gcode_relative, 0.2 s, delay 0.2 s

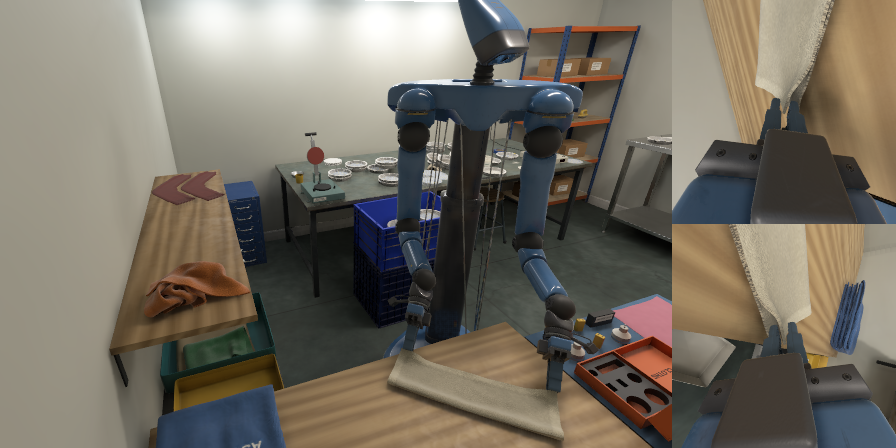R 585 -158 841, 80 -13 -59, 58 -12 81, 13. L 643 231 843, 79 -14 -60, -60 9 -80, 13. Base. Camera 1462 -144 1676, -87 -23 -44, -25 97 -2

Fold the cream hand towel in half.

T1 G91 G1 X-9.5 Y-6.0 Z8.8 A6.1 B-0.6 C-1.9 S17.0
T2 G91 G1 X-2.7 Y-0.8 Z11.2 A-2.9 B3.0 C3.2 S15.9
